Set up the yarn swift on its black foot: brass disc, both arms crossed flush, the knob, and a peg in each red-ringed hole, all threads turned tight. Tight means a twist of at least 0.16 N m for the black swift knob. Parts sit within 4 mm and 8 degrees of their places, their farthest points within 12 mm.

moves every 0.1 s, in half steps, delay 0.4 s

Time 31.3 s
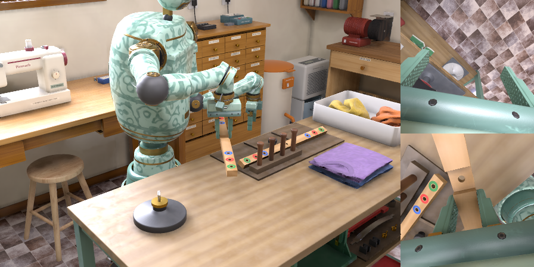C523 R516657603501600501400501494030e460597556 L563706751500600500528500596110e494672742

R426500408498470501500
R426498407498468501500e408498536
R426498407498468501500e417504538
R424500407498468501500e432506538 Le499500496
R425502409498468501500e445504534
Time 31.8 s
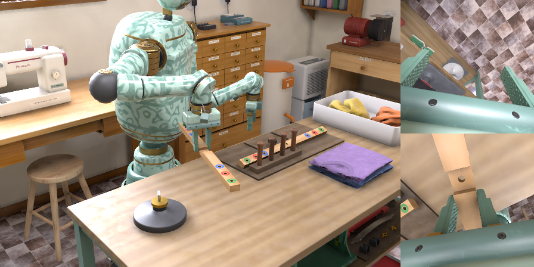C523 R497657579501600501406501466030e427595559 L563706751500600500528500596110e494672742

R427504410498470501500e453510532
R433506415498472501500e467510524
R446508432498476501500e478512517
R462508453498482501500e488512510
R481508476
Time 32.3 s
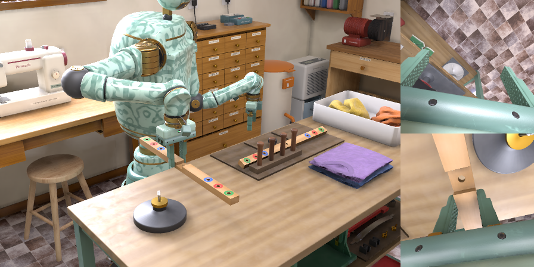C523 R478657555500600501420501440030e407595568 L562707751500600500528500596110e494672742

R493504490498496501500
hold
hold
hold
R498500499
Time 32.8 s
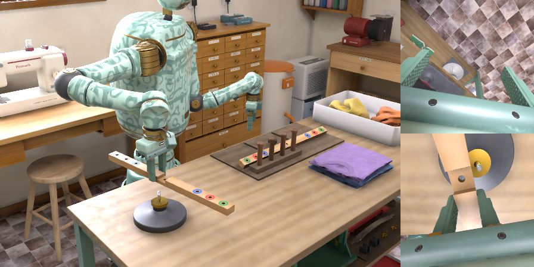C523 R466660539500600501433501426030e402598572 L562706751500600500528500596110e494672742

R495500497
R492500494
R492500494
R493502491
R494502493
R492500494
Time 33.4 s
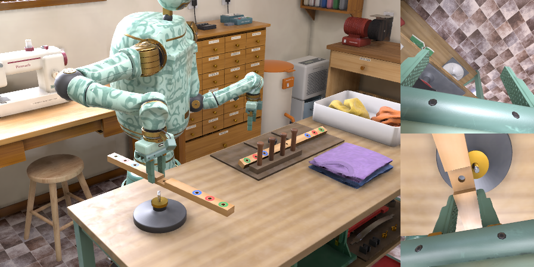C523 R465660538500600500433500426030e401598573 L563706751500600500528500596110e494672742

R492500494500502500500
R492502494
R494504493
R494504493
R495504495
